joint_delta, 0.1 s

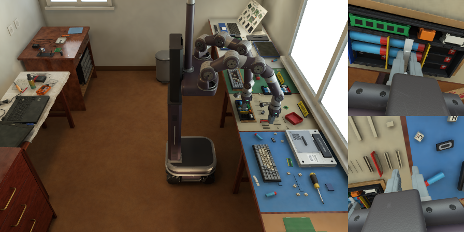R joints 8 55 32 61 1 32 -9, 521 -255 95, 0 1 -100, 1 -100 -1, 24. L joints -36 64 18 86 -1 12 38, 382 -40 37, 0 1 -100, 2 -100 -1, 12. Torso joints 799. Base. Camera -176 -1720 1435, 1 75 -66, 100 -1 0

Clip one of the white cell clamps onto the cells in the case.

R500497502503500498500500 L502500501501519495479514 B500500500
